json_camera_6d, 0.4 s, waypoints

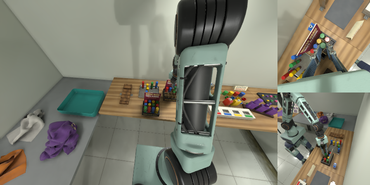R 295 -39 746, 25 45 86, 66 56 -49, 21. Base. Camera 680, 0 -65 -76
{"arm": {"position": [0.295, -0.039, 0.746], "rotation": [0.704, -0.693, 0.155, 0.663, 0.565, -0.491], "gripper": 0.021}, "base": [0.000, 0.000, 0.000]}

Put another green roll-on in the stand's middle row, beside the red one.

{"arm": {"position": [0.297, -0.027, 0.759], "rotation": [0.702, -0.693, 0.161, 0.669, 0.565, -0.484], "gripper": 0.015}, "base": [0.000, 0.000, 0.000]}
